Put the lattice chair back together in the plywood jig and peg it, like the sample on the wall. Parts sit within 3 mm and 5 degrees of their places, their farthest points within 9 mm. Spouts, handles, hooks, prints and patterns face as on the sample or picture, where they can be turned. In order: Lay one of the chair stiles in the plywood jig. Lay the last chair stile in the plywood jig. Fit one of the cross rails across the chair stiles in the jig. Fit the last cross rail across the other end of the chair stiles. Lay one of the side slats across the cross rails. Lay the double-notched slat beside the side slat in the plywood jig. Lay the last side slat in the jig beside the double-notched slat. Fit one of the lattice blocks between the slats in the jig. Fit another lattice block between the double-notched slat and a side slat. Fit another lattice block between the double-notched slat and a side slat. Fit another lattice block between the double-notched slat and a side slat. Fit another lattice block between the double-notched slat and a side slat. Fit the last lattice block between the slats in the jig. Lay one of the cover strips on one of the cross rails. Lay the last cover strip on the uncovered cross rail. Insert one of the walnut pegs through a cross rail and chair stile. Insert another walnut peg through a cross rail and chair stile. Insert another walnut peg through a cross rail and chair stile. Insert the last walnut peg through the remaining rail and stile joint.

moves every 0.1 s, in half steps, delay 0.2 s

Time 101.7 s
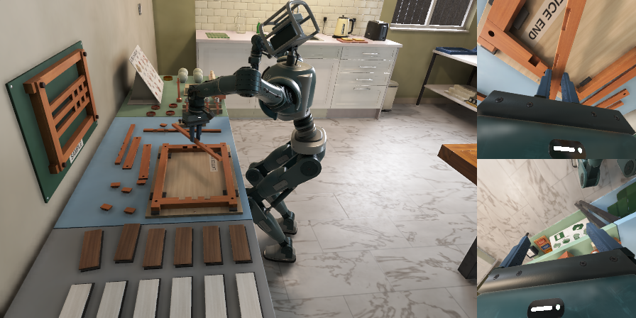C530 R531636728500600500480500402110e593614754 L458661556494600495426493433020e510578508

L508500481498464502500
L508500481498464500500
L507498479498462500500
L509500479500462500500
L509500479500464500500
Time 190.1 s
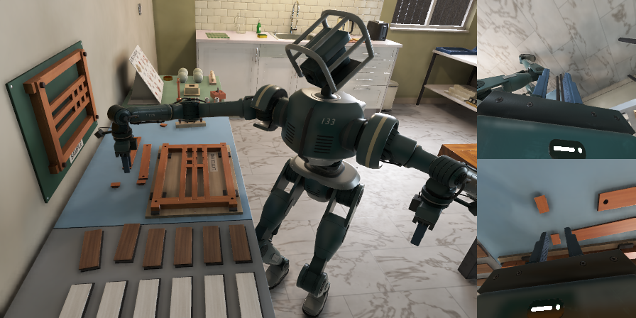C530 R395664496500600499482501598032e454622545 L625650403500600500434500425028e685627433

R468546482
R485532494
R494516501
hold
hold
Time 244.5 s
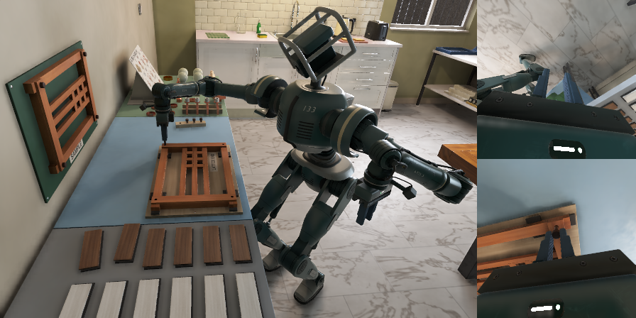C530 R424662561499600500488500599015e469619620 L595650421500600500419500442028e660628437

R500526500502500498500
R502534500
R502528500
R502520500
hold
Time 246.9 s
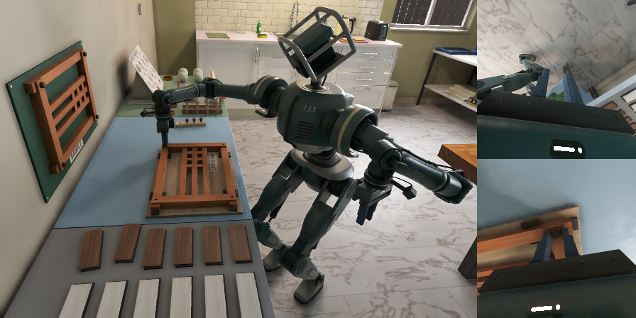C530 R424668561500600500488500599024e469621621 L595650421500600500419500442028e660628437

R492452531500500500503
R485468558
R480488579
R477500592
R476502596
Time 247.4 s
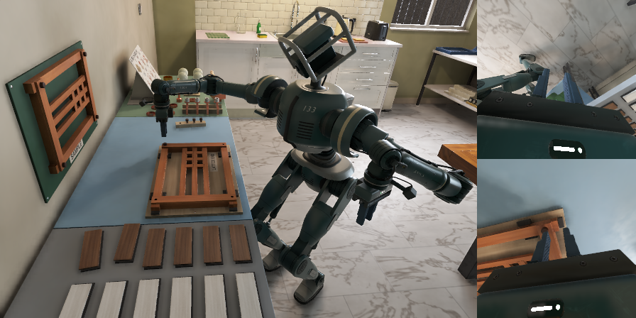C530 R421660573500600500489500599027e473617626 L595650421500600500419500442028e660628437

R476500596500498502500
R476500596
R474500596
R476500596
R479500589
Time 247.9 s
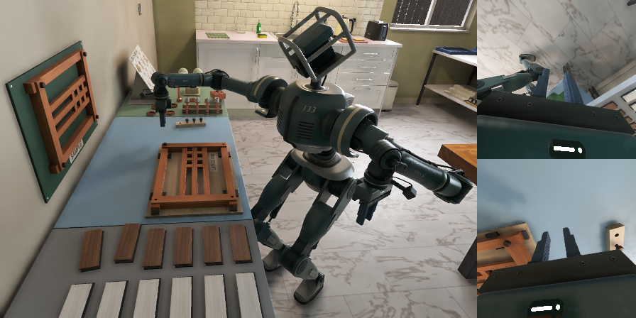C530 R413660602500600500488500599027e480613635 L595650421500600500419500442028e660628437

R480500579
R487500554500500500500
R493500527
R497500510
hold
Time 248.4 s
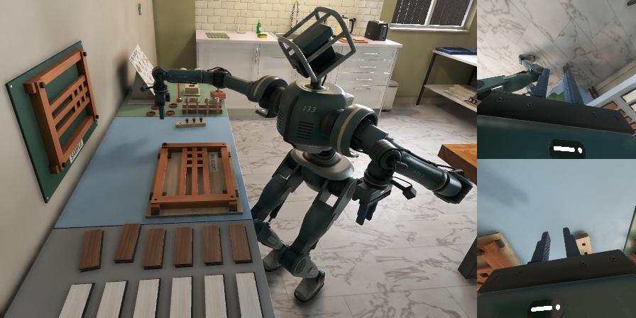C530 R410660617500600499488501599027e482612637 L595650421500600500419500442028e660628437

hold
hold
B502503498
B504508494
B507515489
B509520485
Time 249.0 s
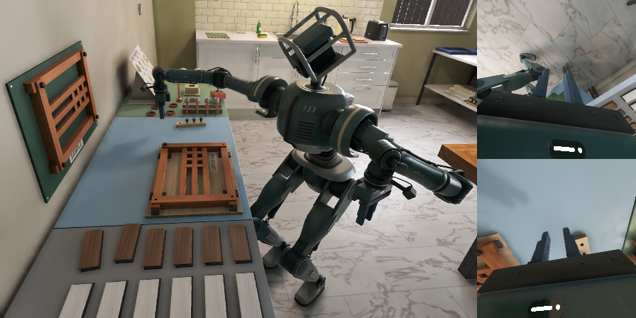C530 R411660617500600499489501599027e483612636 L594650418500600500418500443028e660628434

B512524481
B514528478
B515531476
B516533475
B517534474
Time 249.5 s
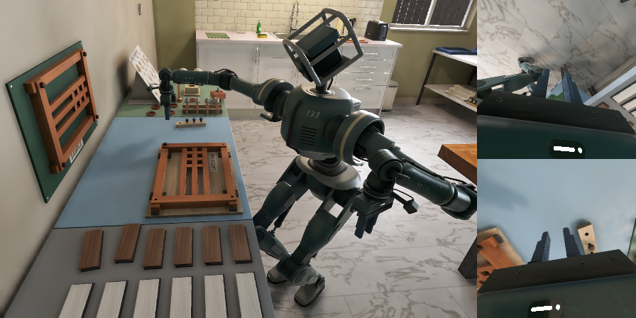C530 R420660615500600499496500600027e493612628 L588650403500600500414500448028e655628414

B517535473
B516534474
B515532476
B514529478
B513525480
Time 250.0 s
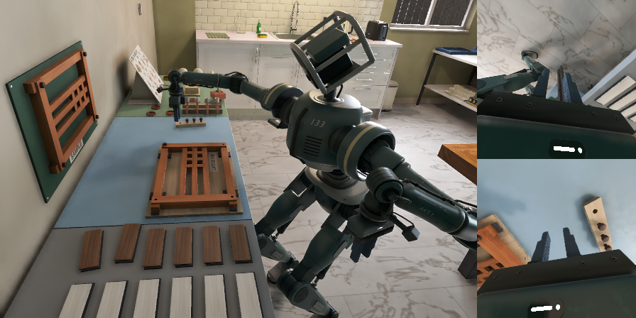C530 R432660610500600500506500600027e506612615 L579650382500600500410500457028e646628386

B511520484
B508515488
B505510492
B502505496
hold
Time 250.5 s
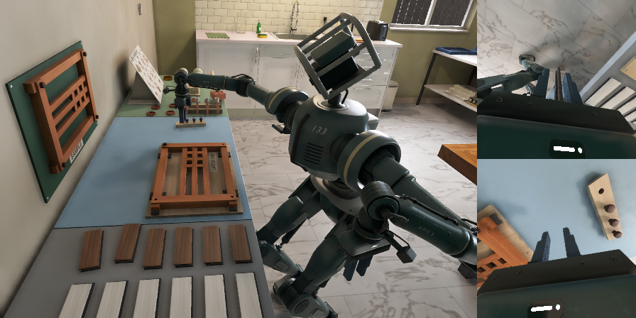C530 R438660607500600500512500599027e513612608 L572650371500600500407500462028e639628372

hold
hold
hold
R499500510
R499500526
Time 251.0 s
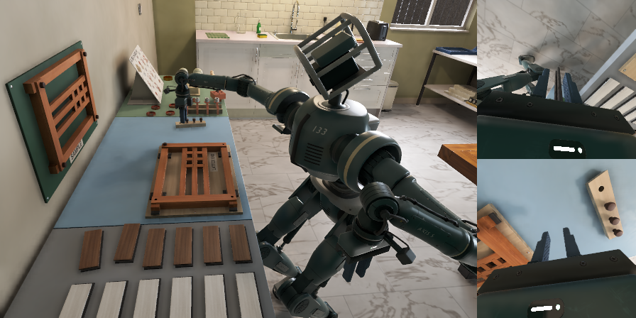C530 R438660607500600500512500599027e513612608 L571650371500600500407500462028e639628371

R501500554500502500500
R500500581
R498502597500502500500
R498506597500502500500
R502518578
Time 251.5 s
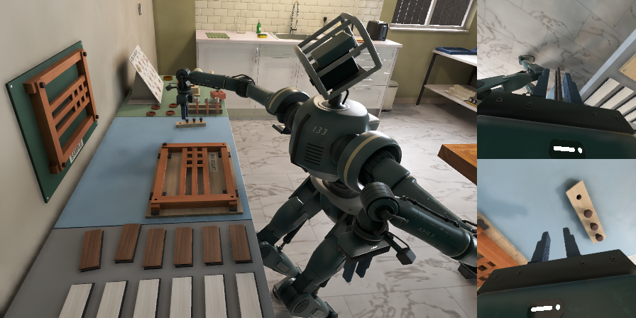C530 R438660626500600499513501599027e510613606 L571650371500600500407500462028e639628371

R501528554502502500500
R500528530
R499522510
R500512502
hold
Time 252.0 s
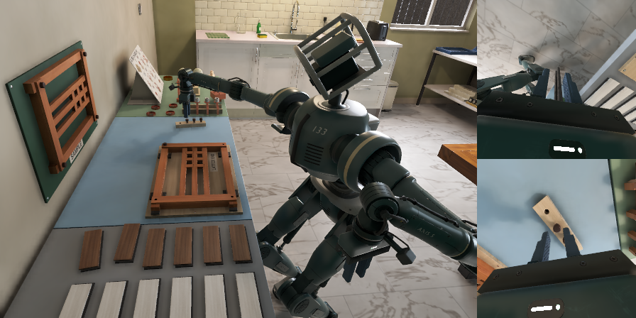C530 R438666637500600500514500599027e504616602 L571650371500600500407500462028e639628371

hold
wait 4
R500500502
hold
hold
hold
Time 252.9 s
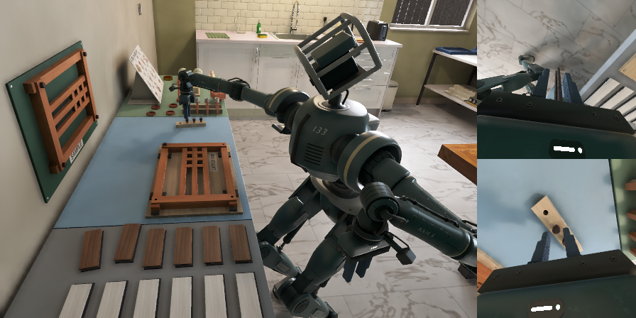C530 R438666637500600500514500599027e505616602 L571650371500600500407500462028e639628371

R498502500
R498504500498500502500
R498512500
R500518500500500500500
R500520500
R500514500
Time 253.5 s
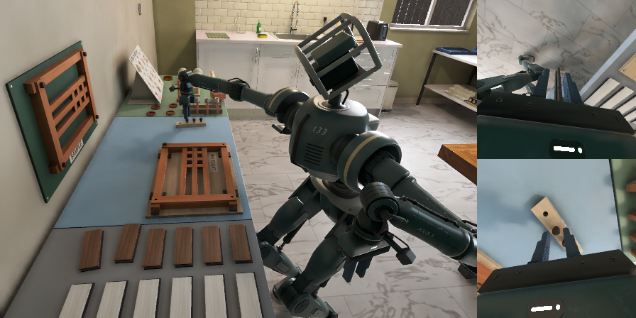C530 R438668637499600499514501599027e505617602 L571650371500600500407500463028e639628371

R500508500
hold
hold
R500500500500500500473
hold
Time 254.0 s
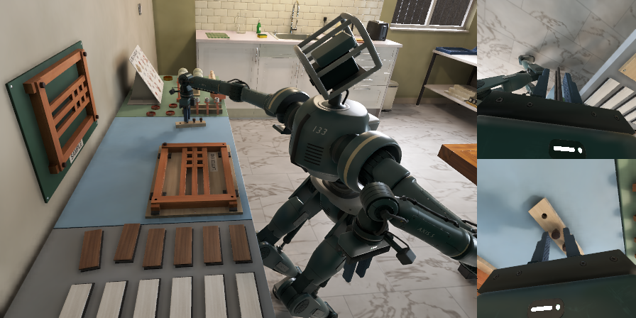C530 R438671637499600499514501599027e504617602 L571650371500600500407500462028e639628371

hold
hold
hold
hold
R500484500
R500466498
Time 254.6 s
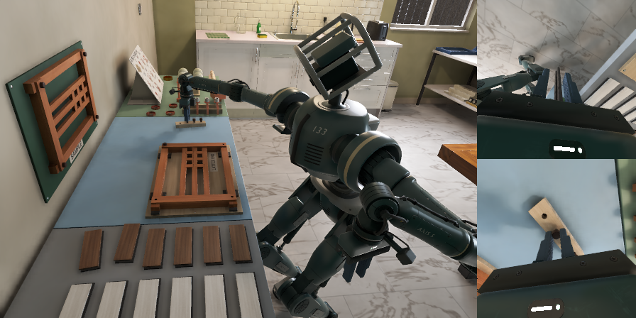C530 R438671637499600499514501599015e504617602 L571650371500600500407500462028e639628371

R501434488
R501412472
R499424444
R498454416
R498480400
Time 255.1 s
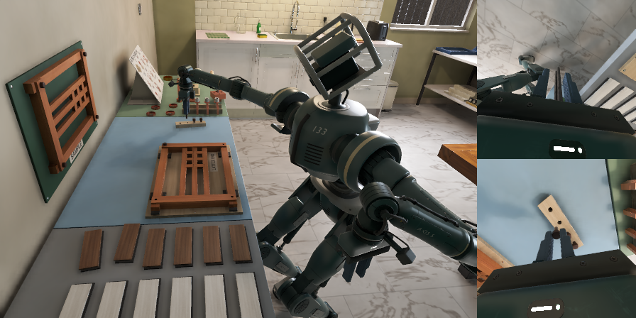C530 R438655632499600500514500599015e507613604 L571650371500600500407500462028e639628371

R499494393
R498500389
R498502389498500500500
R498502389
R496502390
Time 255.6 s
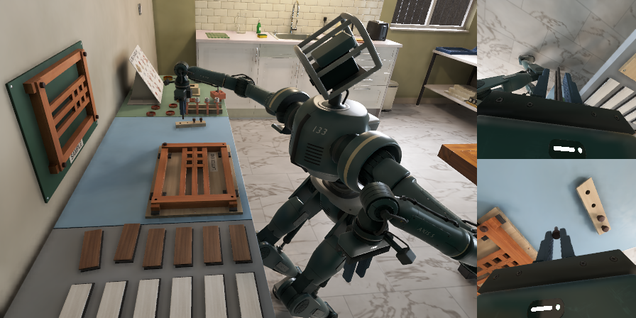C530 R437651604499600500514500599015e511613607 L571650371500600500407500462028e639628371

R496502390
R499502391
R499500391
R499500391e460510469
R499500391e459506465
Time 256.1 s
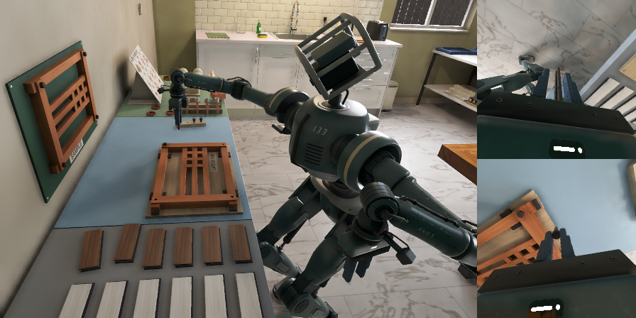C530 R437651571499600500514500599015e503616601 L571650371500600500407500463028e639628371

R499500393e457510459
R499502393e454514451
R497502392e450516442
R497500392e454514439
R499502393e456496439
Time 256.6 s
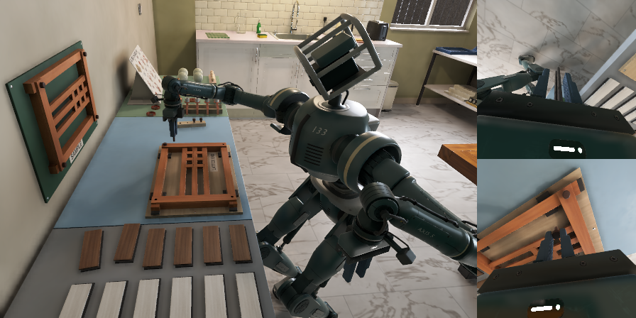C530 R436651544499600500514500599015e491619589 L571650371500600500407500462028e639628371

R499500393e460492436
R499498391e461484432
R499502391e465486428
R499500393e468488423
R499500391e472484417
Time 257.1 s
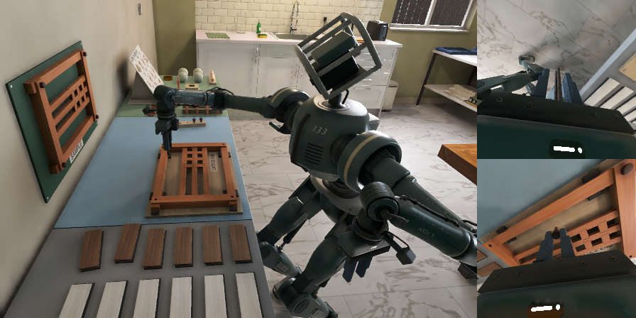C530 R436651515498600500514500599015e479617570 L571650371500600500407500463028e639628371

R499500391e477486414
R499500393e483490411
R499502393
R501504393
R499506397
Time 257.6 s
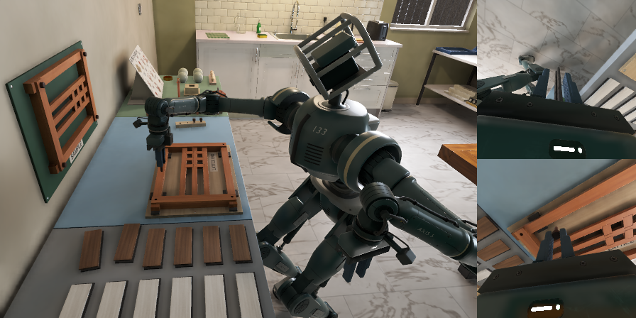C530 R435651485498600500514500599015e473614545 L571650371500600500407500463028e639628371

R500522419500500500500
R501540443
R500538470
R499526490
R500512498
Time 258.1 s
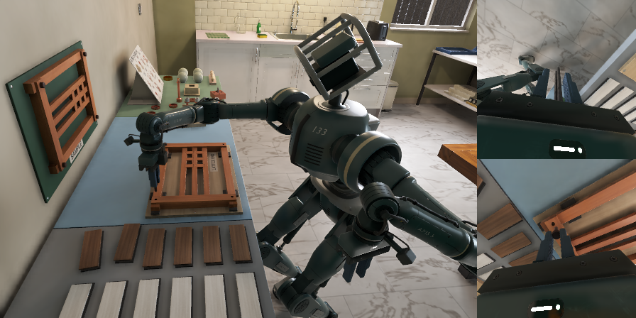C530 R435657463498600501514500599015e475615526 L571650371500600500407500463028e639628371

R500506502
hold
hold
hold
R500504500
